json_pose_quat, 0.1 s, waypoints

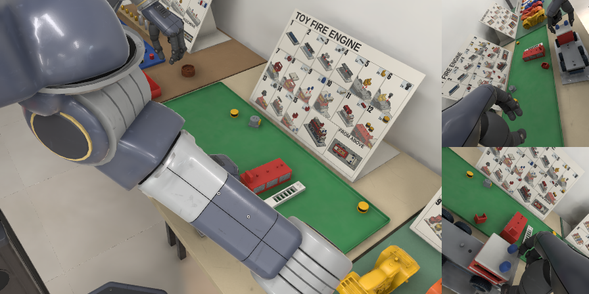R 318 -99 87, -1 3 -100, 100 -1 -1, 30, tips 16 16 125, 15 77 125, 7 45 63, -10 43 56, -22 42 51. L 438 290 192, 0 1 -100, -48 88 1, 20, tips 15 -29 124, 24 -64 125, 6 -64 125, -10 -41 66, -21 -39 60. Base. Camera -5 -564 748, 43 59 -68, 81 -58 1
{"right": {"position": [0.318, -0.099, 0.087], "rotation": [0.012, -0.711, -0.703, -0.007], "gripper": 0.030, "thumb": [0.016, 0.016, 0.125], "index": [0.015, 0.077, 0.125], "middle": [0.007, 0.045, 0.063], "ring": [-0.010, 0.043, 0.056], "little": [-0.022, 0.042, 0.051]}, "left": {"position": [0.438, 0.290, 0.192], "rotation": [0.000, 0.245, -0.970, -0.003], "gripper": 0.020, "thumb": [0.015, -0.029, 0.124], "index": [0.024, -0.064, 0.125], "middle": [0.006, -0.064, 0.125], "ring": [-0.010, -0.041, 0.066], "little": [-0.021, -0.039, 0.060]}, "base": [0.000, 0.000, 0.000]}

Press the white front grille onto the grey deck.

{"right": {"position": [0.319, -0.100, 0.081], "rotation": [0.012, -0.711, -0.703, -0.008], "gripper": 0.015, "thumb": [0.017, 0.039, 0.119], "index": [0.018, 0.054, 0.120], "ring": [-0.011, 0.042, 0.056]}, "left": {"position": [0.438, 0.291, 0.192], "rotation": [0.000, 0.247, -0.969, -0.005], "gripper": 0.021, "little": [-0.022, -0.039, 0.059]}, "base": [0.000, 0.000, -0.001]}
